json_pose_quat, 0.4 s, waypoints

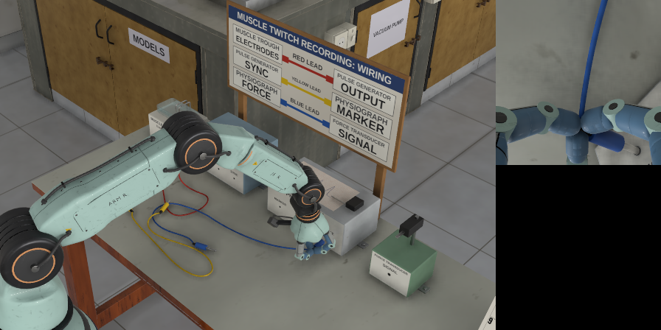R 638 -175 28, 21 2 -98, 97 9 21, 2, tips 0 -7 132, 9 6 133, -9 4 132. Base. Camera -454 -1027 1308, 57 57 -59, 71 -71 1
{"arm": {"position": [0.638, -0.175, 0.028], "rotation": [0.072, 0.671, 0.734, 0.080], "gripper": 0.002, "thumb": [0.000, -0.007, 0.132], "index": [0.009, 0.006, 0.133], "middle": [-0.009, 0.004, 0.132]}, "base": [0.000, 0.000, 0.000]}

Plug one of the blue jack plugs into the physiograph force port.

{"arm": {"position": [0.654, -0.173, 0.033], "rotation": [0.076, 0.682, 0.723, 0.080], "gripper": 0.000, "thumb": [0.000, -0.002, 0.129], "index": [0.001, 0.001, 0.128], "middle": [-0.001, 0.001, 0.127]}}
